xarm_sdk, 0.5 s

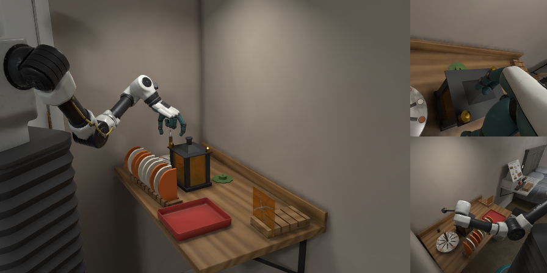R 561 -257 217, 7 1 -100, 22 -98 1, 70, tips 15 4 124, 23 89 126, 6 89 125, -10 41 62, -22 40 57. Base. Camera -753 -986 666, 87 38 -30, 40 -92 -1
arm.set_servo_cartesian([560.8, -257.2, 217.0, 179.6, -4.2, 12.5])
arm.set_gripper_position(620)
arm.move_thumb(14.7, 3.7, 124.3)
arm.move_index(23.4, 88.8, 125.8)
arm.move_middle(6.4, 88.5, 125.3)
arm.move_ring(-10.0, 41.1, 61.5)
arm.move_little(-21.6, 39.9, 56.8)
base.move(0.0, 0.0, 0.0)

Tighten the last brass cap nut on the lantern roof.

arm.set_servo_cartesian([586.6, -260.2, 270.7, 178.0, -21.2, 1.8])
arm.set_gripper_position(626)
arm.move_thumb(15.1, 4.1, 124.3)
arm.move_index(23.3, 89.4, 125.8)
arm.move_middle(6.4, 88.9, 125.3)
arm.move_ring(-10.0, 41.1, 65.0)
arm.move_little(-20.8, 39.5, 59.1)
base.move(0.1, 0.0, 0.0)
